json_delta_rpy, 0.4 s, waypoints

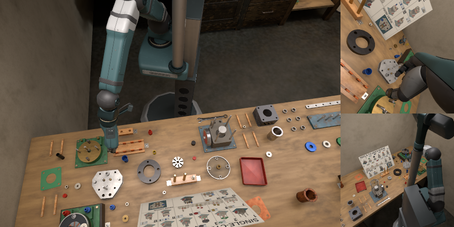R 152 597 191, 33 -8 -94, -31 93 -19, 22, tips 15 21 124, 15 73 125, 6 43 75. Base. Camera -157 865 1014, 10 -48 -87, -98 -18 -1

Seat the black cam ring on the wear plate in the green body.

{"arm": {"position": {"x": -1.1, "y": 0.1, "z": 0.0}, "rotation": {"roll": 0.0, "pitch": 0.0, "yaw": -0.1}, "thumb": {"thumb_x": 0.1, "thumb_y": -0.1, "thumb_z": 0.1}, "index": {"index_x": -0.4, "index_y": 0.2, "index_z": -0.1}, "middle": {"middle_x": 0.0, "middle_y": 0.0, "middle_z": 0.1}}, "base": {"forward": 27.4, "left": 0.8, "turn_left": 3.6}}
